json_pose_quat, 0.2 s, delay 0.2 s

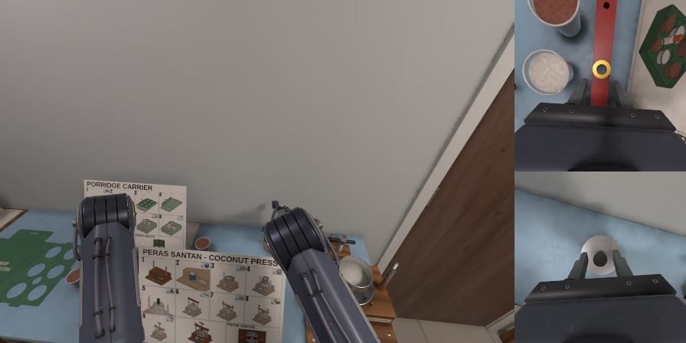R 630 -3 48, 34 12 -93, 34 -94 0, 46. L 467 584 17, -1 34 -94, 100 3 0, 47. Base. Camera 61 11 802, 80 8 -59, 10 -100 0
{"right": {"position": [0.630, -0.003, 0.048], "rotation": [0.032, -0.968, -0.172, -0.181], "gripper": 0.046}, "left": {"position": [0.467, 0.584, 0.017], "rotation": [0.124, -0.686, -0.707, -0.121], "gripper": 0.047}, "base": [0.000, 0.000, 0.000]}

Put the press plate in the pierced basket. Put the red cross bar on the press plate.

{"right": {"position": [0.630, -0.003, 0.049], "gripper": 0.012}, "left": {"position": [0.467, 0.584, 0.018], "rotation": [0.124, -0.683, -0.710, -0.120], "gripper": 0.022}}
